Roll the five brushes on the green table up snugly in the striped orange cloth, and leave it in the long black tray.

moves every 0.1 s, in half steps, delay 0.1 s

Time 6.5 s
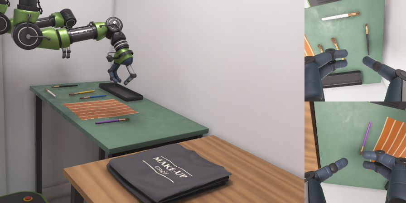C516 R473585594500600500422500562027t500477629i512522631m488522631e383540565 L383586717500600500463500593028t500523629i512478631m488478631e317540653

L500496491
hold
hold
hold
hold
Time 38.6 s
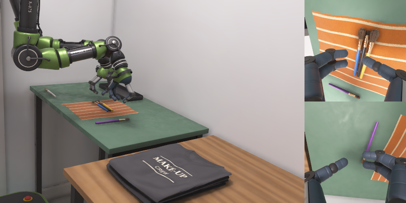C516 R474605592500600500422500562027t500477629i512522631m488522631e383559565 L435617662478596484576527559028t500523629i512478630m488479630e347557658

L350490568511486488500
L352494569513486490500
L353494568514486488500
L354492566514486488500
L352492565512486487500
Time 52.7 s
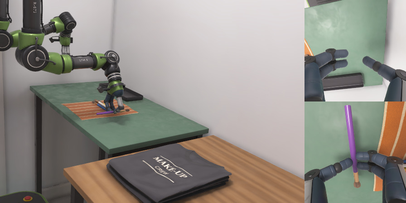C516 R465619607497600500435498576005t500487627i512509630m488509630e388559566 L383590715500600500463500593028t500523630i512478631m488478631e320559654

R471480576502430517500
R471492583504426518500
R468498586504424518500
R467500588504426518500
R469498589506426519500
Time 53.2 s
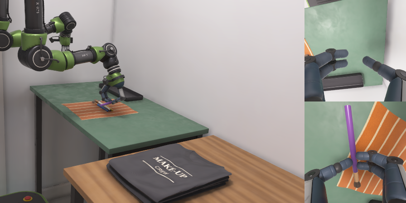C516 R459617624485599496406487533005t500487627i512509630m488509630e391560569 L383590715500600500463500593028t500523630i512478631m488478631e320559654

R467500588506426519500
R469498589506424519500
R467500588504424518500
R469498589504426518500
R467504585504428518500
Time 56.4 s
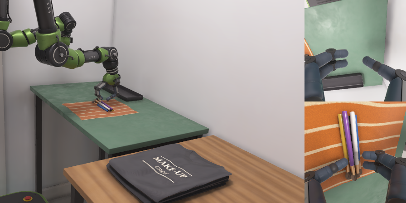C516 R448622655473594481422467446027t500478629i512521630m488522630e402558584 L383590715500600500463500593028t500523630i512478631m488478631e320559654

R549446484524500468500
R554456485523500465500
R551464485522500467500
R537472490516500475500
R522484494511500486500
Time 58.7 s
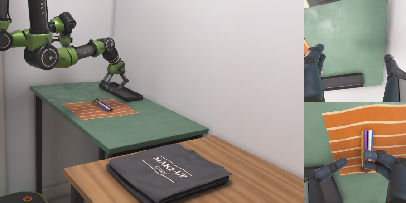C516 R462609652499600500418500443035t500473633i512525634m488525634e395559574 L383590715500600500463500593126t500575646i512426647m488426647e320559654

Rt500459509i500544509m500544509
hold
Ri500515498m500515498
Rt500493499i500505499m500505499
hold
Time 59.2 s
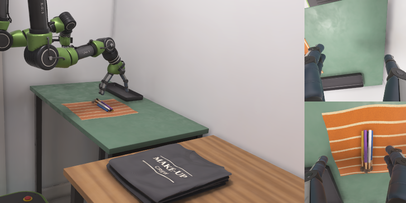C516 R462609652499600500418500443126t500428646i512573647m488573647e395559574 L383590715500600500463500593126t500575646i512426647m488426647e320559654

R500498497t500503500i500496500m500496500 L502500497500502500500t500496500i500504500m500504500
R505500496t500512500i500488500m500488500 L523506489500512500500t500488500i500512500m500512500
R514502495i500488500m500488500 L544514481500524500500i500512500
R520504493t500510500i500489500m500489500 L566522472500534500500t500490499i500511499m500510499
R523506492t500511500i500489500m500489500 L577526467500540500500t500490499i500511499m500511499
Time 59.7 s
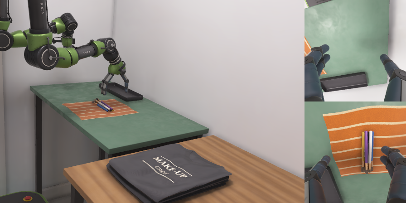C516 R463609652499600500418500443108t500436646i512562647m488562647e395559574 L387591714500600500471500596109t500564646i512438647m488438647e321559655

R523506492t500511500i500489500m500489500 L585528463501546498500t500489500i500511500m500511500
R524504495t500510500i500489500m500489500 L590528462500548497500t500488500i500512500m500512500
R525504493501500498500t500510500i500489500m500489500 L593530459500550497500t500488500i500513500m500513500
R528504493t500511500i500489500m500489500 L594530460498550499500t500488500i500512500m500512500
R530508490t500511500i500488500m500489500 L594530460500550500500t500488500i500512500m500512500
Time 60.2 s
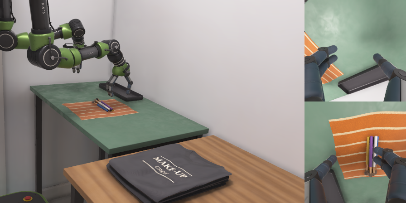C516 R469611650500600500418500443073t500454646i512544647m488544647e397559576 L408598705500600500508500600071t500545646i512457646m488457646e327560658

R532506491t500511500i500488500m500488500 L594530460500550500500t500488500i500512500m500512500
R533508489t500511500i500488500m500488500 L593532459500550497500t500488500i500512500m500512500
R532506491t500512500i500488500m500488500 L594530460500550497500t500488500i500512500m500512500
R532506491t500513500i500488500m500487500 L593530459500550497500t500488500i500511500m500512500
R529506491t500503499i500498499m500498499 L594530460500550497500t500495499i500503500m500503500
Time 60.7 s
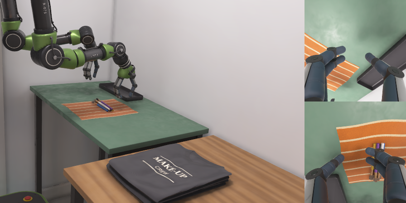C516 R475612649500600500418500443042t500469646i512528647m488529647e399559577 L427605698499600500540500591039t500529646i512473647m488472647e335559660

R525506493t500508497i500493498m500493498 L593530462500550497500t500497500i500502500m500502500
R522504494500502497500t500503499i500498499m500498499 L593530462498548499500t500496499i500503499m500503499
R519504494t500509498i500493499m500493499 L587528463498546499500t500490497i500508498m500508498
R519504494498504499500t500512497i500491498m500491498 L583526465500544500500t500498500i500502500m500502500
R519504494500504500500t500500501i500499501m500499501 L573522469501540498500t500494498i500505499m500505499
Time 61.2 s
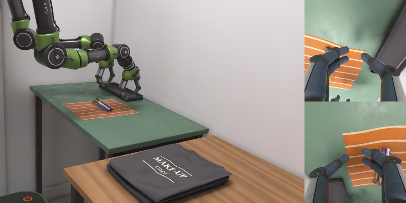C516 R481614648501600500417500444024t500479644i512520645m488520645e402558579 L446611690499600500570501572022t500519644i512480645m488480645e348557662

R518504493t500500501i500499501m500499501 L563520472500534497500t500504502i500498501m500499501
R512502494t500494503i500504502m500504502 L540512483500522497500m500499501
hold
L502500497
Rt500499500
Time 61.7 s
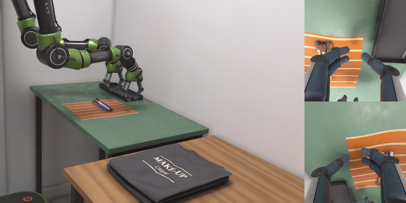C516 R484615646500600500416500445025t500478646i512520647m488520647e404558580 L457615686500600500582500557026t500522646i512479646m488480647e357554662

hold
hold
R498520499 L497522500
R500542497500502500500 L496542499
R500554497 L494554498
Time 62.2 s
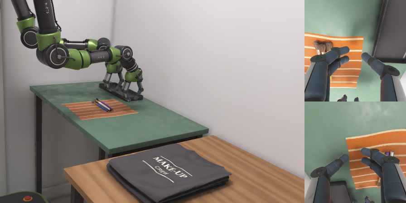C516 R484618646500600500416500445025t500478645i512521647m488521647e404558580 L457618685500600500582500557026t500522646i512479646m488480647e357554662

R500550497 L495550496
R498542499 L495544496
R498538499 L497538498
R498532499500498500500 L497532498
R498528499 L497526500
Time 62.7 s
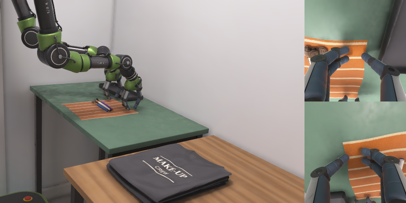C516 R484627646500600500416500446025t500478645i512521647m488521647e404558580 L456627685500600500582500557026t500522646i512479646m488480647e357554662

R498518499 L497518500
hold
hold
Lm500499500
hold
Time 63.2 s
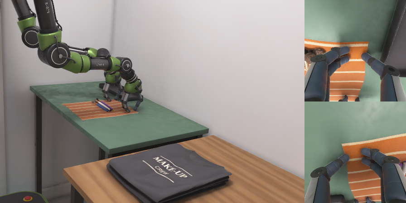C516 R484629646500600500416500445025t500478645i512521647m488521646e405558581 L456629685501600500582499557026t500522645i512479646m488479646e358553662

hold
Rt500504500i500495500m500495500 Lt500495500i500504500m500504500
hold
Rt500504500i500495500
Rt500504500i500495500m500496500 Lt500496500i500504500m500504500
Rt500504500i500496500m500496500 Lt500496501m500504501
Ri500496500m500496500 Lt500496501i500503501
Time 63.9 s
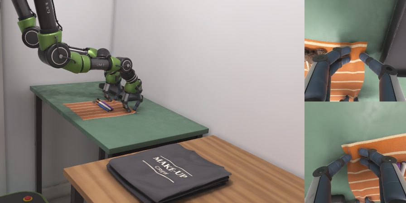C516 R485629646500600500417500445014t500484645i512514646m488515646e405558581 L457629685501600500582499557015t500516645i512484646m488484646e358553662

Rt500503501i500496501m500496501 Lt500496500i500503500m500504500
Rt500503501i500496501m500496501 Lt500495500i500504500m500505500
Rt500504500i500496500m500496500 Lt500495500i500504500m500505500
Rt500505500i500495500m500495500 Lt500496500i500504500m500504500
Rt500505500i500495500m500495500 Lt500496500i500504500m500504500
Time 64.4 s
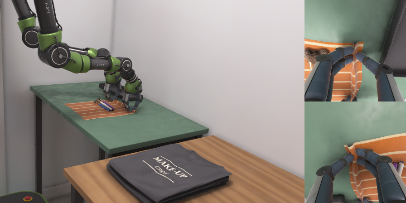C516 R485629646501600500417501445004t500488645i512509647m488510647e405558581 L456629685501600500582499557003t500509645i512488646m488490646e358553662

Ri500495500m500495500 L496506499t500496500i500504500m500504500
Rt500504500i500495500m500495500 Lt500496501i500504501m500504501
Rt500501500i500495500m500495500 Lt500496500i500504500m500505500
Ri500498499m500499499 Lt500501500i500505500m500506500
Rt500507497i500494497m500495497 Li500506499m500501499
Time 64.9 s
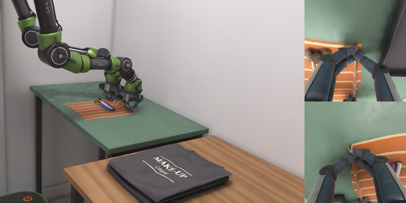C516 R484628646501600500417501445000t500491646i512504647m488505647e405558581 L456628685501600500582499557000t500505646i512492647m488493648e358553662

Rt500512495i500491496m500491496 Li500507499
Rt500515493i500489495m500489495 Lt500496499i500502499m500504499
Lt500491496i500505497m500508497
Lt500487494i500509496m500511496
Lt500485493i500511495m500512495
Lt500486493
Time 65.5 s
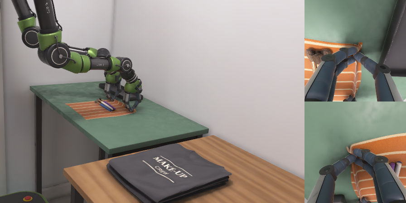C516 R484629646501600500417501445000t500493645i512504647m488504647e405558581 L457629685501600500582499557000t500506646i512495647m488495647e358553662

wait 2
R490488493 L490488497
R482468487 L482470491
R469448477502500497500 L470450483501500498500
R457440471505500494500t500513494 L459442475504500495500
R443450460507498490500 L445450464507500490500
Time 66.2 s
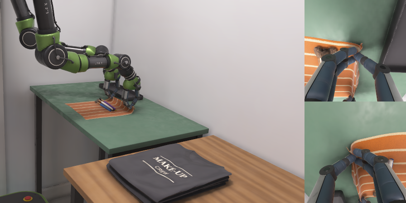C516 R481622644502600501417502445000t500493645i512504647m488504647e400559576 L453623683502600501582498557000t500506645i512495647m488495647e352556661

R433466456508496486500 L437464458510500487500
R430484450510496483500 L432484454512500484500
R429498452511498481500 L430498453512500484500
R430510450513498482500 L432512454513500482500
R433520453512500484500 L435522457510500483500
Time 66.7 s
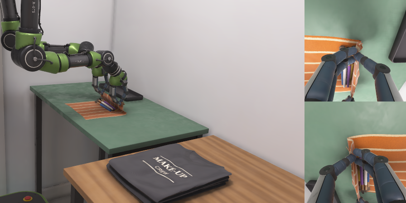C516 R468618635512599508418514444000t500493645i512504647m488504647e386559564 L441618674511599508581486557000t500506645i512495647m488495647e336559658

R446532462511500486500 L448532466512500484500
R462538474510500487500 L465536477510502487500
R480530487 L481528488506502492500
hold
R498506499501500498500 L498506499
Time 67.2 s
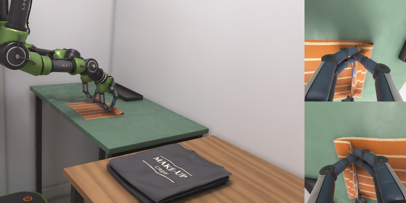C516 R459624629521597515420525445000t500493645i512504647m488504647e374556552 L433624669521597515580474555000t500506645i512495647m488495647e323560658

hold
hold
R498498499
L497500500
R497498498t500511495i500491496m500492496 L496500499t500489494i500508496m500509495
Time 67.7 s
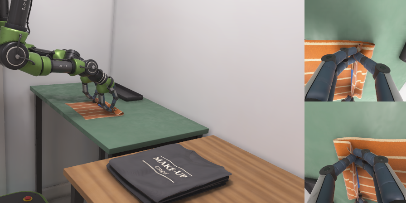C516 R459625629521597515421526445000t500493645i512504647m488504647e374556551 L433625669521597514580474555000t500506645i512495647m488495647e322560658

R495498496t500500498i500501498m500502498 L494498498t500500498i500498499m500499498
R492496494t500489500i500513500m500513500 L491496496t500512500i500488500m500488500
R490494493t500485501i500516500m500516501 L489494494t500516500i500484500m500485500
R489492492t500485501i500515501m500515501 L489492492t500515501i500486501m500485501
R486490492499500502500t500492500i500508500m500508500 L487490490t500508500m500492500
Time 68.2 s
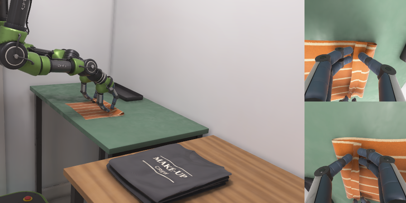C516 R458624628521597515421526445016t500482645i512516647m488516647e373556551 L432624668521597514580474555017t500518645i512484646m488484646e321559658

R483484490498500503500t500498500m500503500 L484482488498500503500t500502500i500497500m500497500
R480470487494500508500 L480470487494500508500
R473464483492500511500 L472462481490500513500
R465462477489500514500 L463462475489500514500
R448468466488500516500 L447468463488500516500
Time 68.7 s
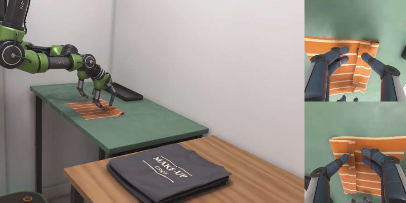C516 R454619626517598512419520444026t500478645i512521646m488521647e371555548 L427619665516598511581480555026t500522645i512479646m488479647e319559658

R430476453486500519500 L428478449487500520500
R419484445485500521500 L417484441486500522500
R417488444487500520500 L417488441487500520500
R435492457490500517500 L435492454489500514500
R461494476 L462496474493500510500
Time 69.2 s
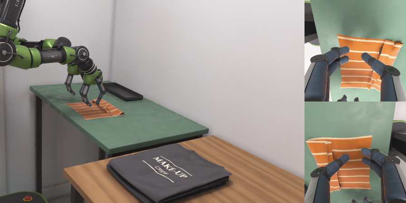C516 R438615614502600502418503443026t500478645i512521646m488521647e365551540 L411615654502600502582497557026t500522645i512479646m488479647e311558661

L486498489
hold
hold
hold
hold
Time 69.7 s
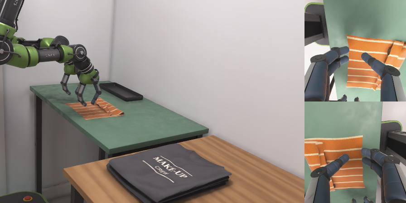C516 R436615613500600500418500443026t500478645i512521646m488521647e365551539 L409615652500600500582500557026t500522645i512479646m488479647e311558661

L497500500
R501512498 L497512500
R504534498 L499534502
R506550499 L502550501500498500500
R506554499 L502554501
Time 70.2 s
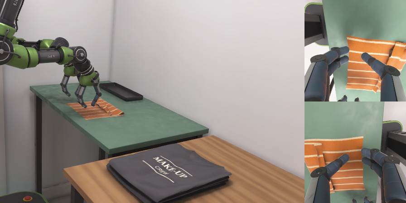C516 R437619613500600500418500443026t500478645i512521646m488521647e365551540 L409619652500600500582500557026t500522645i512479646m488479647e311558661

R503548500 L502548501
R503540500 L500540500
R500534500 L500534500
R500530500 L498532499
R498524499 L498524499
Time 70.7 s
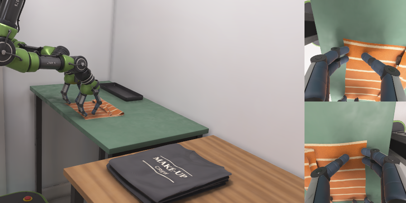C516 R437627613500600500418500443026t500478645i512521646m488521647e366552541 L410627652500600500582500557026t500522645i512479646m488479647e312559661

hold
L497508500
Rt500499500
Lt500501501
hold
Rt500503501i500497501m500496501 Lt500497501i500503501m500503501
Rt500504500m500496500 Lt500496500m500504500
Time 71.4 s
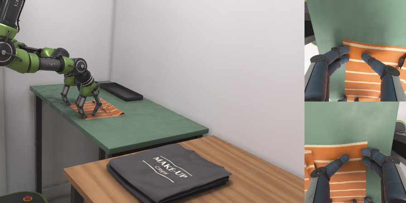C516 R437629613500600500418500443025t500478645i512520646m488521646e366552542 L410629652500600500582500557025t500521645i512479646m488480646e312559660

Rt500505500i500496500m500495500 Lt500495500i500504500m500504500
Rt500505500i500495500m500495500 L497508500t500495500i500505500m500505500
Rt500505500 Lt500495500
Rt500504500i500496500m500496500 Lt500496500i500504500m500504500
Rt500504500i500496500m500496500 Lt500496500i500504500m500504500
